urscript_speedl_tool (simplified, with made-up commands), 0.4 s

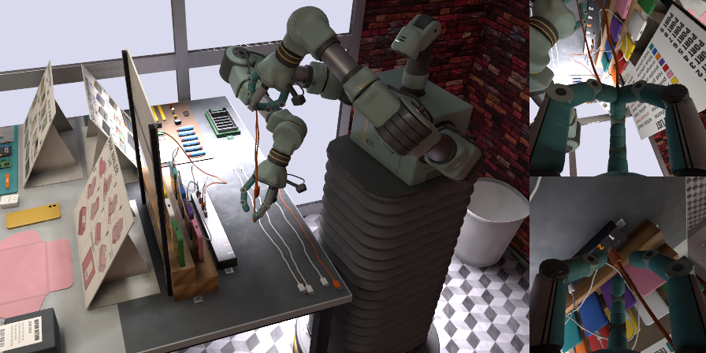R 0 953 1148, -37 87 -33, -64 -50 -59, 29, tips 0 -23 147, 20 12 146, -20 11 146. L -7 609 1111, -45 88 16, -41 -4 -91, 0, tips 0 6 134, 7 -4 134, -6 -3 134. Base. Camera 1116, 2 59 81, 100 -3 0

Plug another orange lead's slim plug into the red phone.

right: speedl(in_tool([0.001, 0.001, 0.001, 0.00, 0.00, 0.00]), a=5)
right: rq_move(210)
right: set_thumb([0.000, 0.011, 0.000])
right: set_index([-0.009, -0.006, -0.002])
right: set_middle([0.008, -0.005, -0.001])
left: speedl(in_tool([0.000, 0.000, 0.000, 0.00, 0.00, 0.00]), a=5)
left: rq_move(255)
left: set_thumb([0.000, 0.000, 0.000])
left: set_index([0.000, 0.000, 0.000])
left: set_middle([0.000, 0.000, 0.000])
set_base([0.000, 0.000, 0.000])
